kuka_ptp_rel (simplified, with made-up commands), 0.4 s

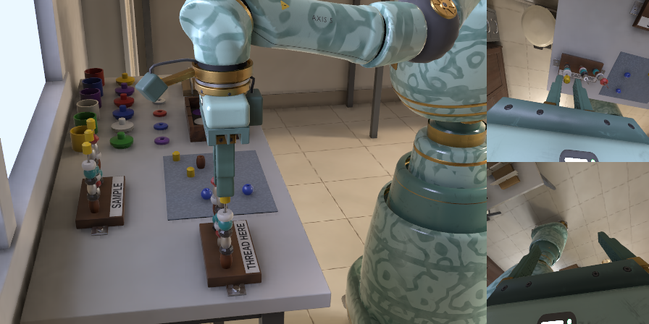R joints 2 120 20 136 -88 90 -157, 334 -306 277, 0 0 -100, 0 -100 0, 110. L joints 66 55 -24 51 99 -130 33, 510 614 142, 1 0 -100, 12 -99 0, 22. Torso joints 283. Camera 501 1329 520, -2 -90 -44, -100 2 -1

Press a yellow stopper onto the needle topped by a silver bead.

R: PTP_REL {A1 -0.18, A2 0.12, A3 0.14, A4 -0.06, A5 0.08, A6 -0.08, A7 0.06}
L: PTP_REL {A1 4.39, A2 0.92, A3 -5.30, A4 11.09, A5 15.84, A6 -13.73, A7 21.08}
